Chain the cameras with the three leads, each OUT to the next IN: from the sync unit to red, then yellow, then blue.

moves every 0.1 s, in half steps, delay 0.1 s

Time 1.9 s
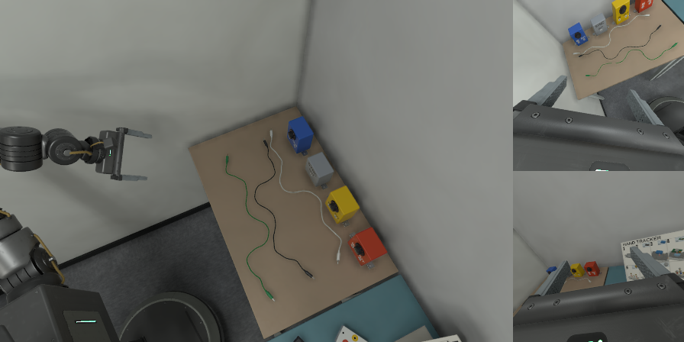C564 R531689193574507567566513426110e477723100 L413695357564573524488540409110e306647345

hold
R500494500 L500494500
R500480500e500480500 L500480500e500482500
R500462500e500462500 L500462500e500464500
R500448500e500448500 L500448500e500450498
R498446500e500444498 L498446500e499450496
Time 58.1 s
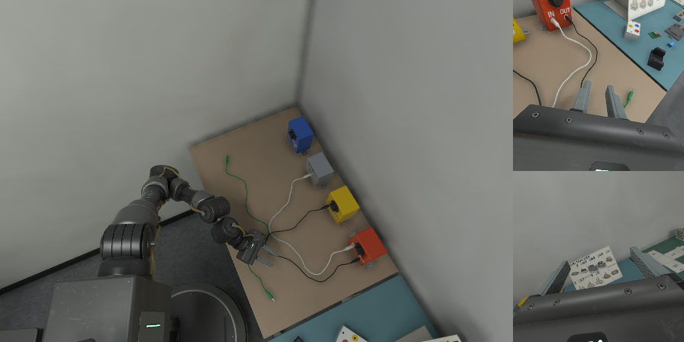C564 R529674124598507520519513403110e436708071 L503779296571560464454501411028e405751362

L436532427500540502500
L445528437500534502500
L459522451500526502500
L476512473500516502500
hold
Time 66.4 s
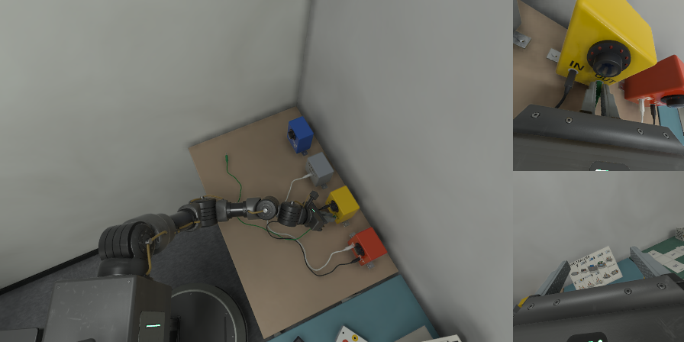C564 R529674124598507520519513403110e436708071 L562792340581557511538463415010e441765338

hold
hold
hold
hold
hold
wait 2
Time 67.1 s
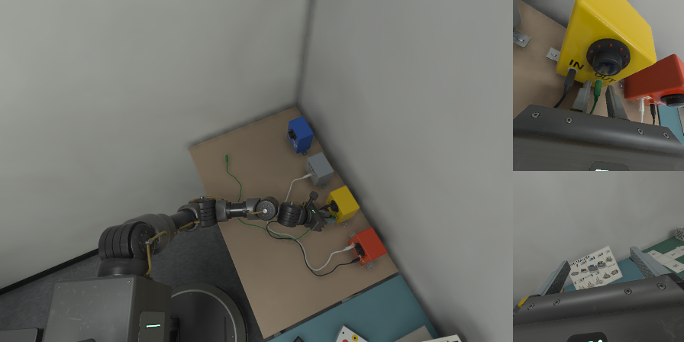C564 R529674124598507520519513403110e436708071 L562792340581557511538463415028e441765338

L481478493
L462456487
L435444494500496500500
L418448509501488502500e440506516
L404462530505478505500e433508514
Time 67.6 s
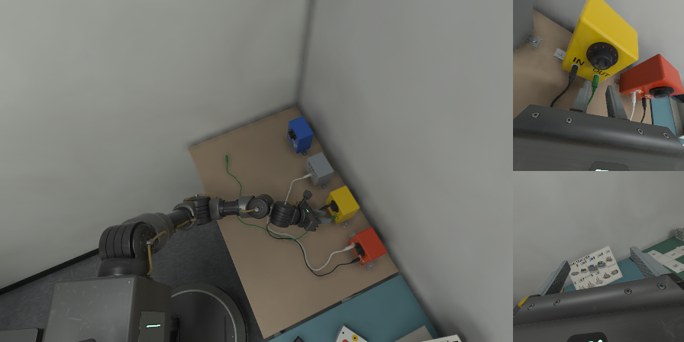C564 R529674124598507520519513403110e436708071 L554784339581558513540463416028e436766340

L398474545506468508500e431506512
L398486555506462510500
L397488557506460510500
L397490559508460510500
L396492561507460512500
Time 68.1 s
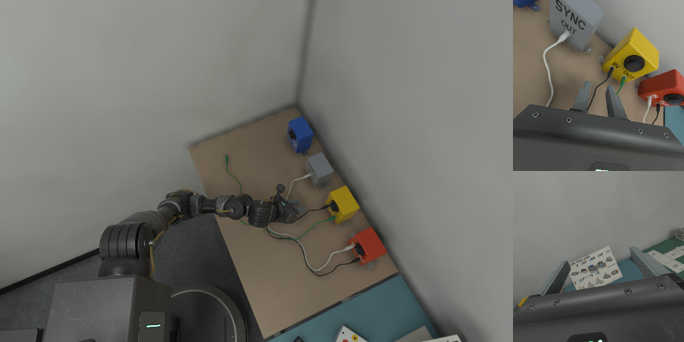C564 R529674124598507520519513403110e436708071 L529778350570561536563470429028e419766345

L396494563507460512500
L396496563505460512500
L395496565508460510500
L396500561507460512500
L396500563507460512500
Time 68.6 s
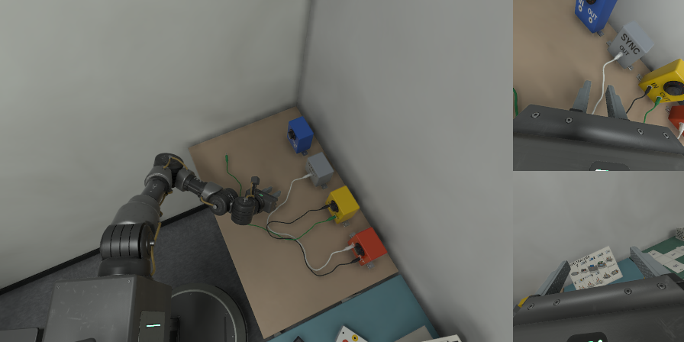C564 R529674125598507520519513403110e436708071 L504777365549564559585480451028e411743369

L396506561505460512500
L396510563508460510500
L396514563508460510500
L396520563507458512500
L396524561507458512500
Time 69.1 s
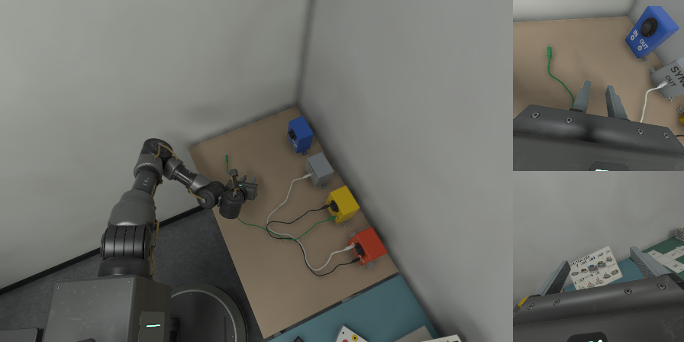C564 R529674124598507520519513403110e436708071 L480779379522563574597490480028e403730376

L399528560507458512500
L401530558508460510500
L416526549506466510500
L435520540506474508500
L461512523
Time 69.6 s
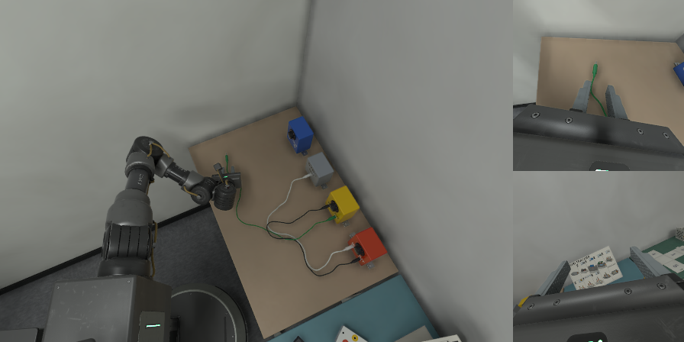C564 R529674125598507520519513403110e436708071 L457785392492560580599499511028e395727377

L485504509501494502500
L498500501
hold
hold
hold
L503510521
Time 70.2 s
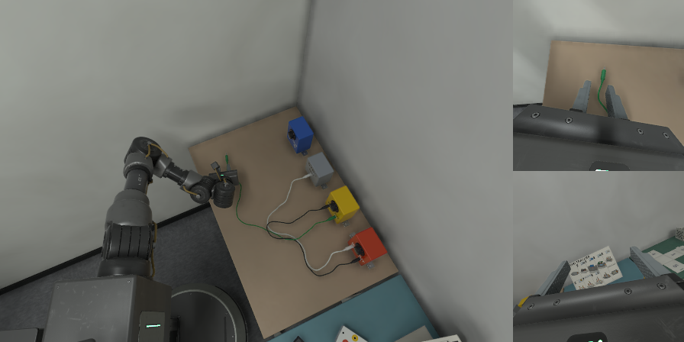C564 R529674124598507520519513403110e436708071 L454786394488559580599500515028e394727376

L505524547
L506538569
L506546578500502500500
L503544563
L500536541
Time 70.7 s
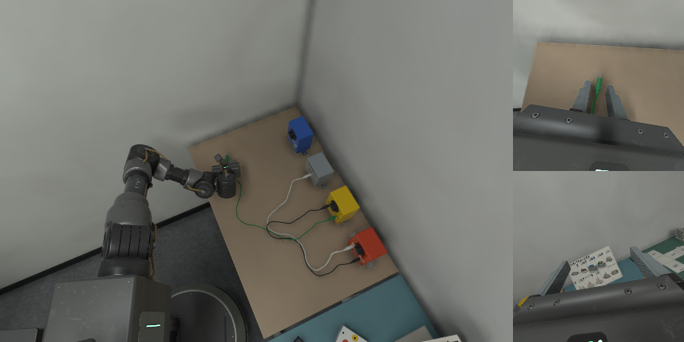C564 R529674125598507520519513403110e436708071 L455794408488559580599501515028e391733373

L500524518
L501516506
L500508500
hold
hold
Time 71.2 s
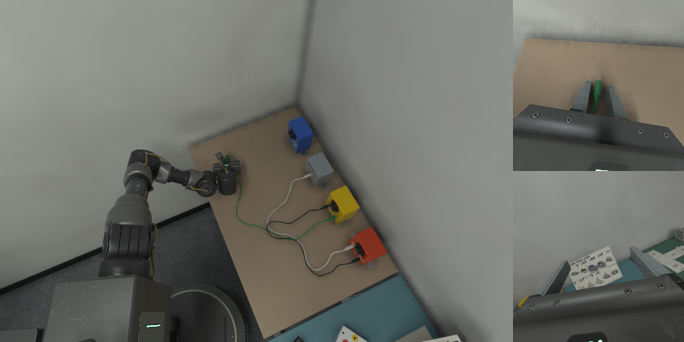C564 R529674124598507520519513403110e436708071 L455799411488559580599500514028e391737370

L500500500500500500472
hold
hold
hold
hold
hold
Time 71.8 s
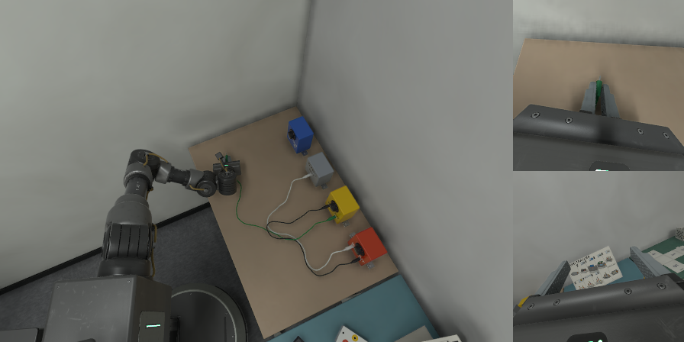C564 R529674124598507520519513403110e436708071 L455799411488559580599500514010e391737370

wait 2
L506482501500504500500
L512464503500508500500
L521450507500520500500
L529450507500532498500
L542456512500540498500
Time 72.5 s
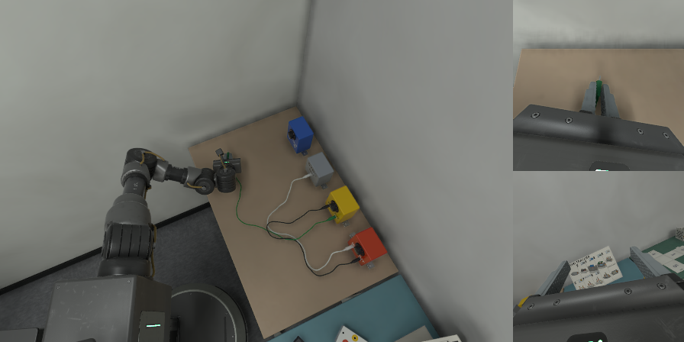C564 R529674124598507520519513403110e436708071 L458792412495559581600500505010e389735371

L552466515500540500500
L557478518500540500500e479548460
L562484517502542500500e487558452
L562490517502542499500e495556453
L562494517500540498500
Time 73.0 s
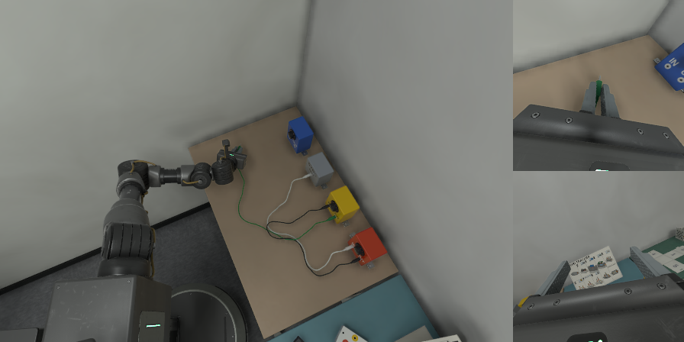C564 R529674124598507520519513403110e436708071 L471785416522559578596501472010e382742363

L562498517500540498500
L562500517500542500500
L562502517500542500500
L562502517498542500500e526488521
L562504517498540500500
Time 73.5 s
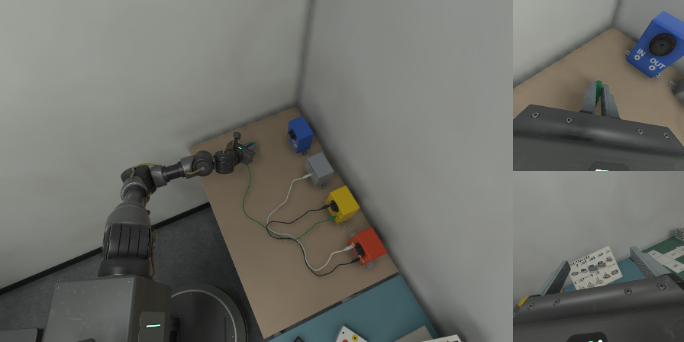C564 R529674124598507520519513403110e436708071 L486785420547559566581501441010e385747361

L562502517500540500500
L562504517500540500500
L562504517500540500500
L562508517500540500500
L560512517500540500500
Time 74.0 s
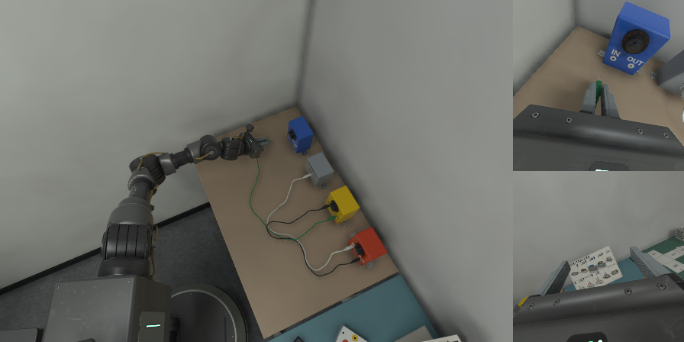C564 R529674124598507520519513403110e436708071 L501786424567559546557500418010e394741368

L549522512500530500500
L537530509500518500500
L522524503
L510508502500502500500
L500500500
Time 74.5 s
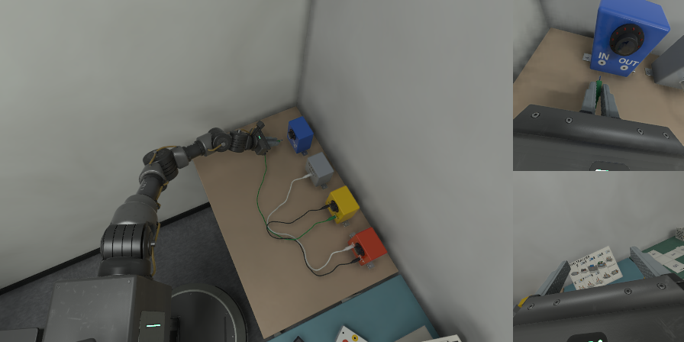C564 R529674125598507520519513403110e436708071 L511791427574559533541500409010e406738372

hold
hold
hold
L524500510
L543500519
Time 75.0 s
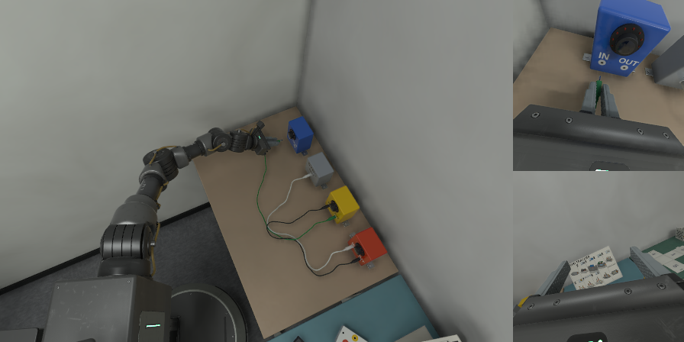C564 R529674125598507520519513403110e436708071 L511791427574559533541500409010e406738372

L544498521
L530500513
L520500509
L518498509
hold
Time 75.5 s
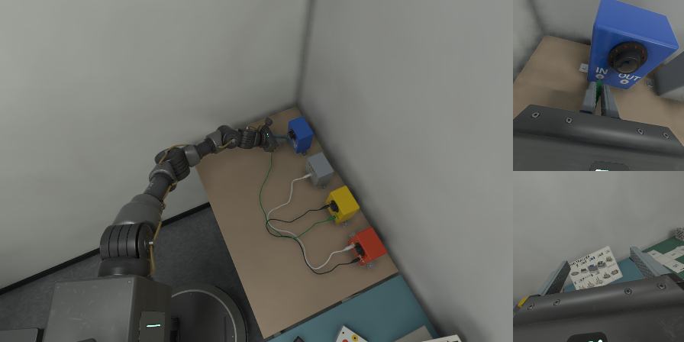C564 R529674124598507520519513403110e436708071 L519791430574559533541500409010e416738373

L507498504
hold
hold
hold
L517498508
L530498513
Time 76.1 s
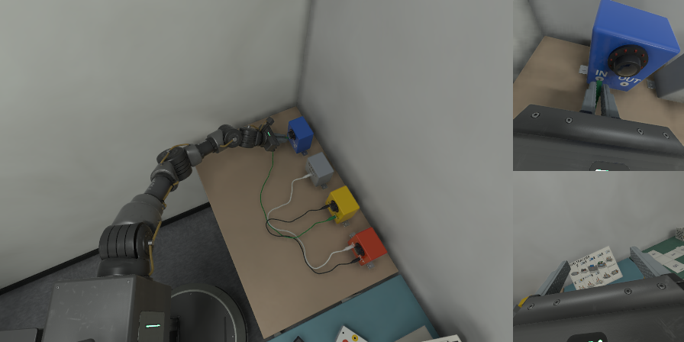C564 R529674124598507520519513403110e436708071 L520791431574559533541500409010e419737373

L528498513
hold
L518498511
R505500503 L518498509
hold
L513498507
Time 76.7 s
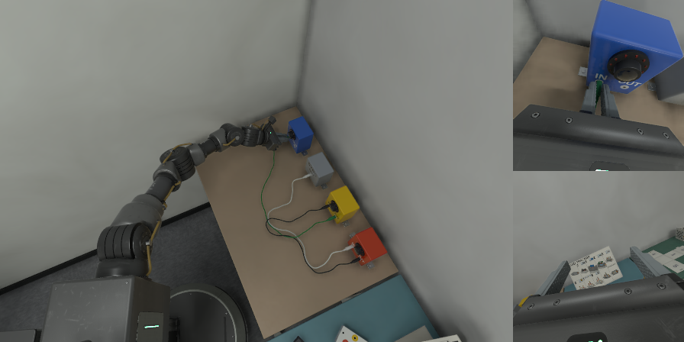C564 R528674124598507520519513403110e436708071 L521791431573560533541500409010e422737373

L503500503e491510494
R505502503 L498500500501500496500
L498498500
R500500500
L500498498
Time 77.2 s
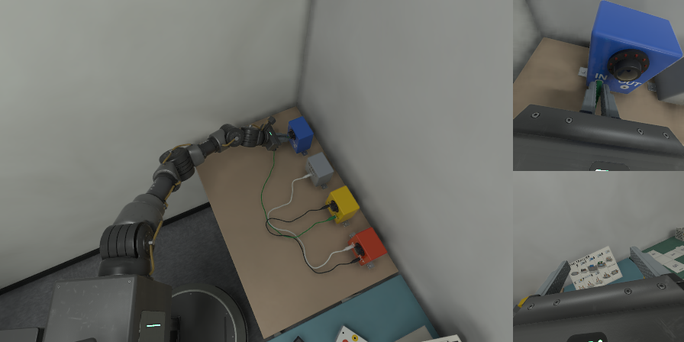C564 R529674124598507520519513403110e436709071 L521792431573559533541500409010e421738372

R502500500 L498498500
hold
R500500500
hold
L498498500500500500518
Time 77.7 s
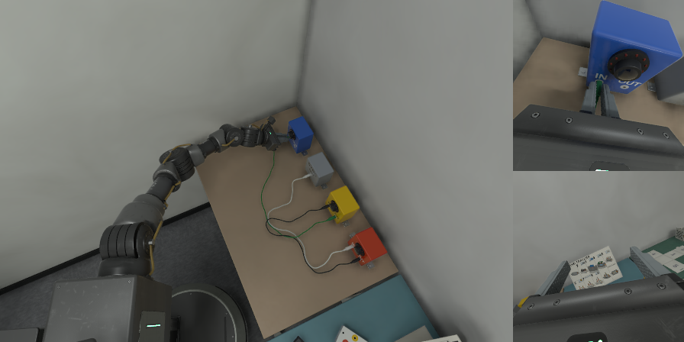C564 R529674125598507520519513403110e436708071 L521792432574559532540500409010e421738372

hold
hold
R497500497 L499498498
L500500498
hold
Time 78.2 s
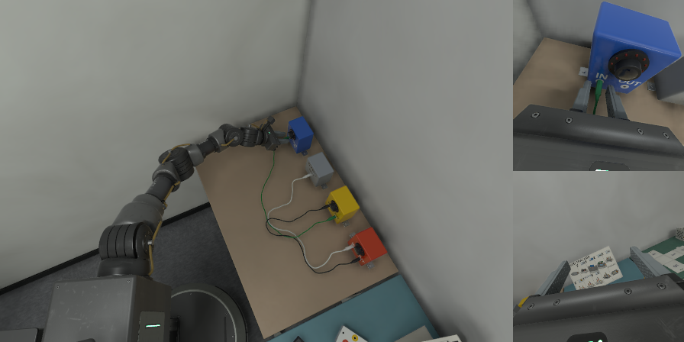C564 R529674125598507520519513403110e436708071 L521791431574559533540500409028e420738372

L498498500
L485482492
L468462486
L451442480
L440430475e412472513
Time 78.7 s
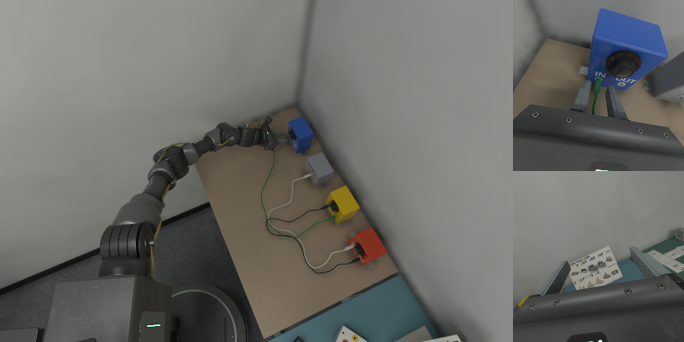C564 R529674125598507520519513403110e436708071 L517787430574559533541500409028e415737373

L439426473e412472507
L441428473
L450436477
L461452482
L478472490
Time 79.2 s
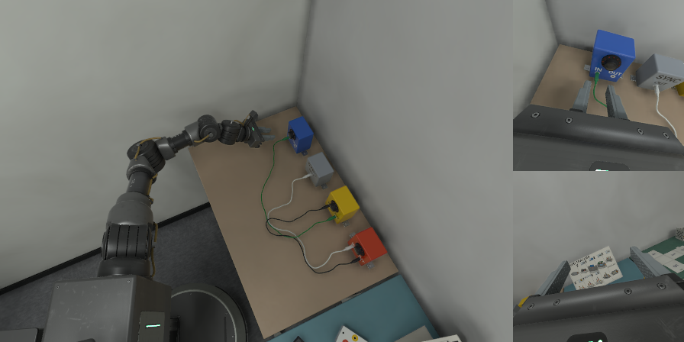C564 R529674124598507520519513403110e436708071 L504770424574559533541500409028e396730376

hold
hold
hold
hold
hold
hold
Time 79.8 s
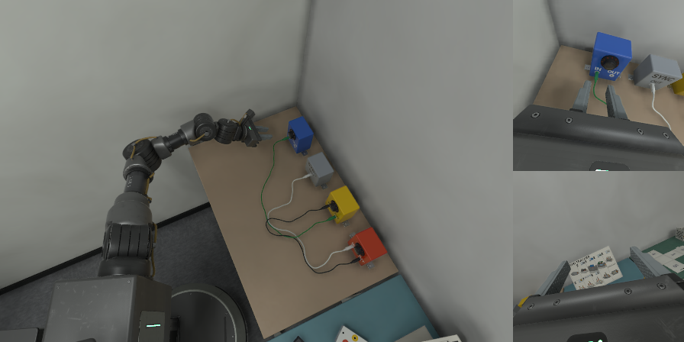C564 R529674125598507520519513403110e436708071 L502768423574559533540500409028e393728376

hold
hold
hold
hold
hold
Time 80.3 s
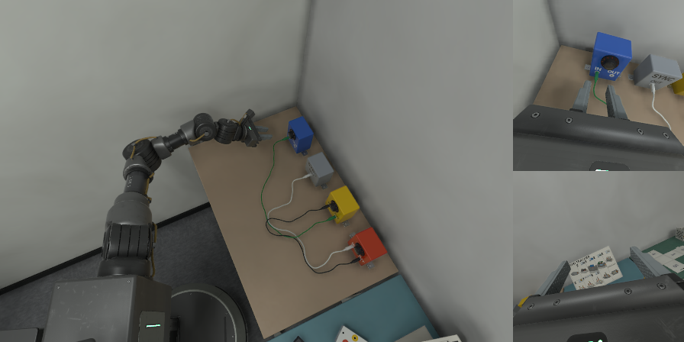C564 R529674125598507520519513403110e436708071 L502768423574559533540500409028e393728376

hold
hold
hold
hold
hold
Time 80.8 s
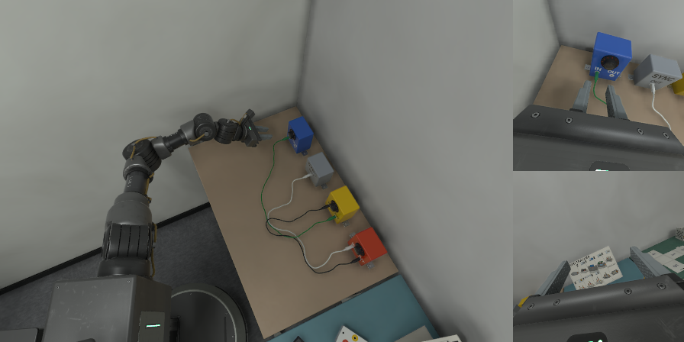C564 R529674125598507520519513403110e436708071 L502768423574559533540500409028e393728376

done
